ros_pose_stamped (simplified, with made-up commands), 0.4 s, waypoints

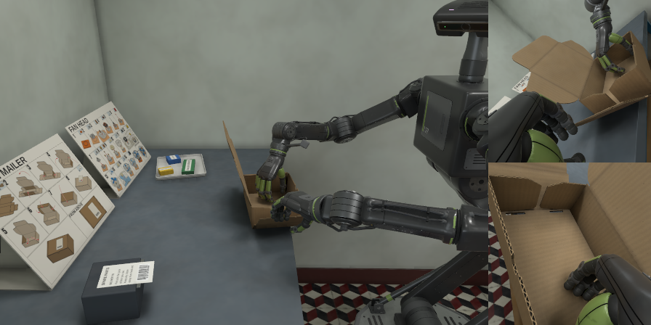R 559 -76 22, -16 -4 -99, 67 73 -14, 49, tips 15 14 124, 22 79 125, 4 79 124, -13 80 122, -28 82 109. L 538 260 105, 36 -32 -88, -45 76 -47, 24, tips 15 -28 123, 21 -67 125, 4 -68 125, -13 -68 121, -28 -71 109. Base. Camera 610 1115 605, 5 -93 -36, -100 -4 -2
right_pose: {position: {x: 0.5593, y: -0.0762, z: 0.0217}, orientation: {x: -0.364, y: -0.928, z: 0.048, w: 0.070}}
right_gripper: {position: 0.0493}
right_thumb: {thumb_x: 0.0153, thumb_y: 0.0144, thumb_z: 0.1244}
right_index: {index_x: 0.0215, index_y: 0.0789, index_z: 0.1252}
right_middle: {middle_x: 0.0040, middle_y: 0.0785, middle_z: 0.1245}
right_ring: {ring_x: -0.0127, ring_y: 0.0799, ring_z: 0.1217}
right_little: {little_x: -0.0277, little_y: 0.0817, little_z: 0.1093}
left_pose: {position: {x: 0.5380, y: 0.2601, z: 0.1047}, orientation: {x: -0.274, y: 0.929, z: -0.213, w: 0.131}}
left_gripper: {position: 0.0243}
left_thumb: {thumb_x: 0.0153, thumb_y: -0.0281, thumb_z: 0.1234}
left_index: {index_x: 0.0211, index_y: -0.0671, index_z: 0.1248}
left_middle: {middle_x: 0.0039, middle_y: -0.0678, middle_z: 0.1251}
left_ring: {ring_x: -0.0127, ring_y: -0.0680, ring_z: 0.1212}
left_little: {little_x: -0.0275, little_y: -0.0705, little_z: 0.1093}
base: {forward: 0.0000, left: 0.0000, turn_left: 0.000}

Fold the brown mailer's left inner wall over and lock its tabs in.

right_pose: {position: {x: 0.5561, y: -0.0785, z: 0.0080}, orientation: {x: -0.363, y: -0.926, z: 0.062, w: 0.082}}
right_gripper: {position: 0.0594}
right_thumb: {thumb_x: 0.0154, thumb_y: 0.0147, thumb_z: 0.1244}
right_index: {index_x: 0.0213, index_y: 0.0796, index_z: 0.1253}
right_middle: {middle_x: 0.0030, middle_y: 0.0986, middle_z: 0.1285}
right_ring: {ring_x: -0.0126, ring_y: 0.0807, ring_z: 0.1217}
right_little: {little_x: -0.0275, little_y: 0.0815, little_z: 0.1095}
left_pose: {position: {x: 0.5445, y: 0.2293, z: 0.0781}, orientation: {x: -0.269, y: 0.930, z: -0.212, w: 0.135}}
left_gripper: {position: 0.0175}
left_thumb: {thumb_x: 0.0155, thumb_y: -0.0263, thumb_z: 0.1239}
left_index: {index_x: 0.0205, index_y: -0.0677, index_z: 0.1252}
left_middle: {middle_x: 0.0039, middle_y: -0.0671, middle_z: 0.1249}
left_ring: {ring_x: -0.0127, ring_y: -0.0676, ring_z: 0.1212}
left_little: {little_x: -0.0275, little_y: -0.0703, little_z: 0.1093}
